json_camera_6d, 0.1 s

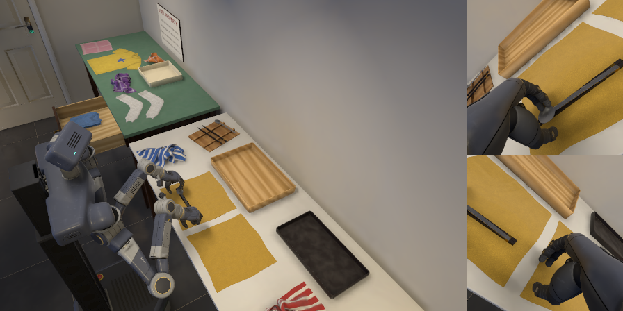R -201 320 1574, -1 75 66, 83 -36 42, 35, tips 15 22 124, 24 71 126, 7 72 126, -10 40 66, -21 39 59. L -307 181 1750, 0 75 66, -88 31 -35, 35, tips 14 -22 125, 23 -71 126, 6 -72 126, -10 -40 65, -21 -39 59. Base. Camera 2159, 0 -75 -66
{"right": {"position": [-0.201, 0.320, 1.574], "rotation": [-0.556, -0.554, 0.620, 0.831, -0.364, 0.420], "gripper": 0.035, "thumb": [0.015, 0.022, 0.124], "index": [0.024, 0.071, 0.126], "middle": [0.007, 0.072, 0.126], "ring": [-0.010, 0.040, 0.066], "little": [-0.021, 0.039, 0.059]}, "left": {"position": [-0.307, 0.181, 1.750], "rotation": [0.467, 0.585, -0.663, -0.884, 0.310, -0.350], "gripper": 0.035, "thumb": [0.014, -0.022, 0.125], "index": [0.023, -0.071, 0.126], "middle": [0.006, -0.072, 0.126], "ring": [-0.010, -0.040, 0.065], "little": [-0.021, -0.039, 0.059]}, "base": [0.000, 0.000, 0.000]}

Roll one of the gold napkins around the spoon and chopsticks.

{"right": {"position": [-0.221, 0.311, 1.597], "rotation": [-0.584, -0.539, 0.606, 0.812, -0.388, 0.437], "gripper": 0.035, "thumb": [0.015, 0.022, 0.124], "index": [0.024, 0.071, 0.126], "middle": [0.007, 0.072, 0.125], "ring": [-0.010, 0.041, 0.065], "little": [-0.022, 0.039, 0.059]}, "left": {"position": [-0.327, 0.177, 1.762], "rotation": [0.436, 0.596, -0.674, -0.900, 0.289, -0.327], "gripper": 0.035, "thumb": [0.015, -0.022, 0.125], "index": [0.023, -0.071, 0.126], "middle": [0.006, -0.072, 0.126], "ring": [-0.010, -0.041, 0.066], "little": [-0.021, -0.039, 0.059]}, "base": [0.000, 0.000, 0.000]}
